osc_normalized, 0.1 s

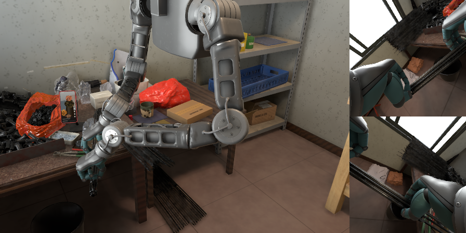R 379 -59 736, 0 -1 -100, 94 -34 1, 25, tips 14 24 124, 21 64 126, 4 64 125, -12 65 122. L 444 121 749, -1 -1 -100, -90 44 1, 0, tips 17 -39 106, 19 -51 108, 6 -45 63, -10 -43 56. Base. Camera 616 952 1410, -46 -76 -46, -86 52 1

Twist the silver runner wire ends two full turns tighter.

[0.000, 0.000, 0.000, 0.000, 0.000, 0.000, 0.80, 0.000, 0.000, 0.000, 0.000, 0.000, 0.000, 0.000, 0.000, 0.000, 0.000, 0.000, 0.000, 0.000, 0.000, 0.000, 0.000, 0.000, 0.000, 0.99, 0.000, 0.000, 0.000, 0.000, 0.000, 0.000, 0.000, 0.000, 0.000, 0.000, 0.000, 0.000, 0.000, 0.000, 0.000]
